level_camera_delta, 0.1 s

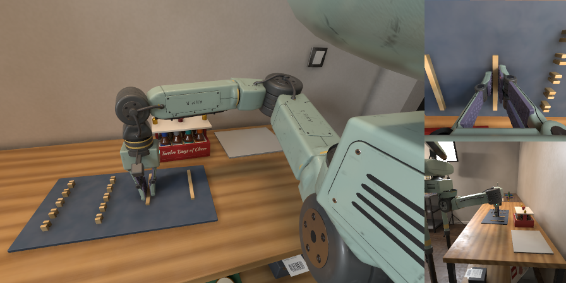R -167 392 403, 0 100 0, -98 0 -20, 10. Base. Camera 418, 2 50 87, 100 -3 0

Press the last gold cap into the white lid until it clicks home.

R488499485499495500490 B500500500
